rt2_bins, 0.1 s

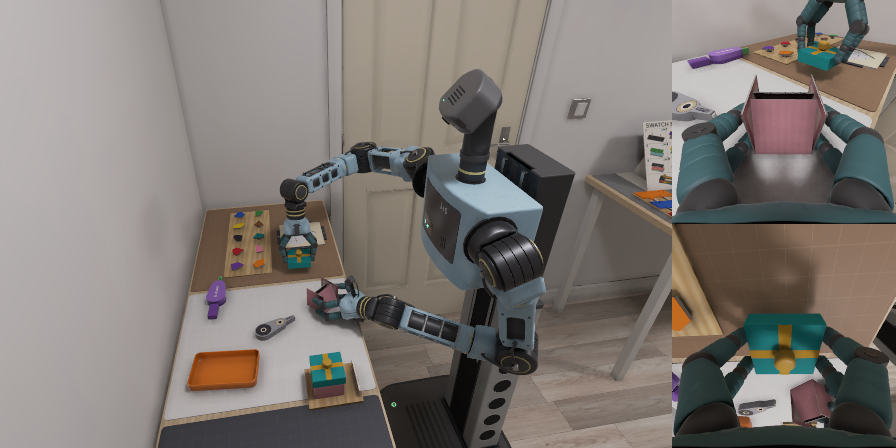R 448 -287 53, 1 19 -98, -100 6 0, 68, tips 19 -41 131, 19 43 131, -19 43 131, -19 -42 131. L 388 -90 29, 62 -72 -31, -76 -65 -1, 61, tips 18 38 131, 19 -39 131, -19 -39 131, -19 39 131. Base. Camera 522 814 841, -15 -84 -52, -98 18 -1

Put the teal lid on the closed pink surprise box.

0 125 144 135 127 129 148 133 128 128 128 128 128 128 128 128 128 128 128 128 128 128 128 128 128 128 149 128 128 128 128 128 128 128 128 128 128 128 128 128 128 128
